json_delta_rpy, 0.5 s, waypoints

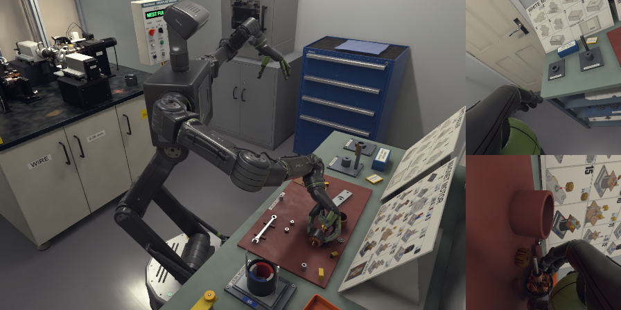R 518 -337 34, -33 -69 -64, 91 -42 -1, 36, tips 16 21 124, 24 72 125, 5 72 125, -10 40 60, -21 40 54. L 334 303 306, 0 0 -100, -100 0 0, 96, tips 15 12 123, 21 -106 124, 4 -106 125, -13 -107 122, -28 -104 102. Base. Camera 376 -1083 775, -13 84 -53, 99 15 -1

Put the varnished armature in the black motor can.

{"right": {"position": {"x": -0.3, "y": 0.6, "z": 9.5}, "grip": 0.22, "thumb": {"thumb_x": 2.0, "thumb_y": 36.0, "thumb_z": -13.0}, "index": {"index_x": -2.1, "index_y": -18.5, "index_z": -4.9}, "middle": {"middle_x": 0.0, "middle_y": -18.3, "middle_z": -6.2}, "ring": {"ring_x": -1.0, "ring_y": 1.7, "ring_z": -3.6}, "little": {"little_x": -0.2, "little_y": 1.7, "little_z": -3.2}}, "left": {"position": {"x": -0.2, "y": 0.0, "z": 0.0}, "thumb": {"thumb_x": 0.0, "thumb_y": -0.1, "thumb_z": 0.0}}, "base": {"forward": 0.1, "left": 0.1, "turn_left": 0.0}}
